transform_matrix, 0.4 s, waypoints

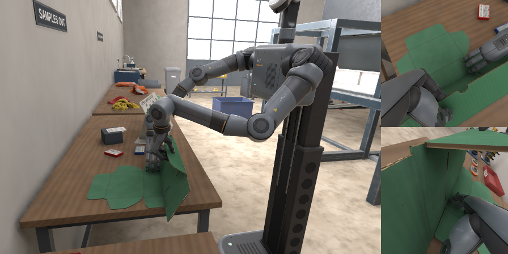R 595 -161 12, 0 -13 -99, 11 99 -13, 96, tips 17 -37 106, 32 130 106, 6 131 107, -21 131 104. L 556 62 159, -64 -24 -73, -76 9 64, 0, tips 17 -33 122, 24 -47 124, 6 -47 123, -12 -45 120. Base. Camera 697 970 563, -23 -93 -30, -97 23 4
right matrix: -0.994 0.105 0.003 0.595 0.104 0.986 -0.131 -0.161 -0.017 -0.130 -0.991 0.012; gripper: 0.096; thumb: 0.017 -0.037 0.106; index: 0.032 0.130 0.106; middle: 0.006 0.131 0.107; ring: -0.021 0.131 0.104
left matrix: 0.092 -0.761 -0.642 0.556 -0.965 0.090 -0.245 0.062 0.244 0.642 -0.727 0.159; gripper: 0.000; thumb: 0.017 -0.033 0.122; index: 0.024 -0.047 0.124; middle: 0.006 -0.047 0.123; ring: -0.012 -0.045 0.120
base: 0.000 0.000 0.000

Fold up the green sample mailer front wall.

right matrix: -0.995 0.102 -0.013 0.593 0.103 0.981 -0.165 -0.162 -0.004 -0.165 -0.986 0.007; thumb: 0.017 -0.037 0.107; middle: 0.006 0.130 0.110
left matrix: 0.020 -0.917 -0.397 0.493 -0.962 0.091 -0.258 0.061 0.272 0.387 -0.881 0.131; thumb: 0.020 -0.055 0.114; index: 0.023 -0.035 0.118; middle: 0.006 -0.045 0.122; ring: -0.013 -0.044 0.119
